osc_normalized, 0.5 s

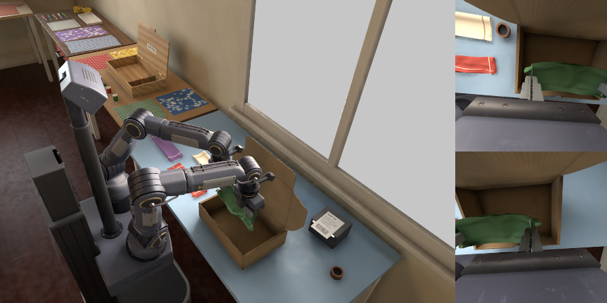R 371 -386 169, 11 1 -99, 0 -100 0, 2. L 371 -224 169, 10 1 -99, 0 -100 -1, 2. Base. Camera -158 -943 1070, 47 62 -63, 81 -58 3

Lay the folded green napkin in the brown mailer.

[0.031, -0.111, -0.381, 0.000, 0.000, 0.000, 0.95, 0.033, -0.107, -0.379, 0.000, 0.000, 0.000, 0.95, 0.000, 0.000, 0.000]
